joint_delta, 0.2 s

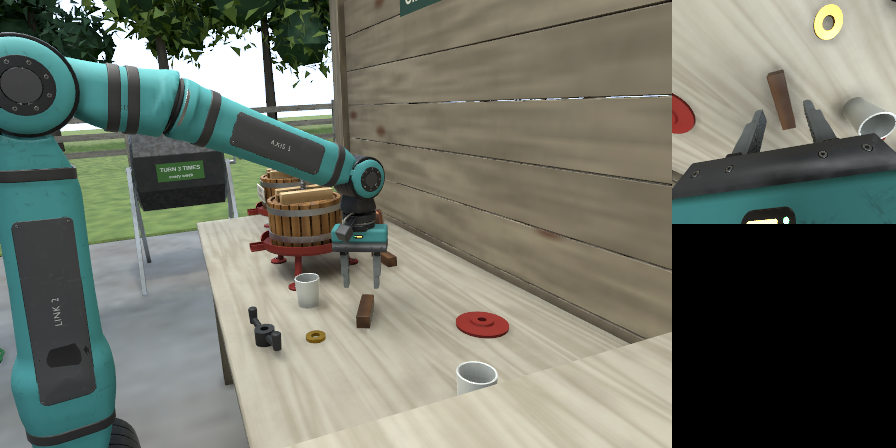R joints 7 -3 117 1 66 -47, 594 -60 89, 0 1 -100, -65 76 1, 52. Camera 2 -716 457, 61 75 -26, 77 -64 -5

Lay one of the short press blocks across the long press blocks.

R510501515497483488500
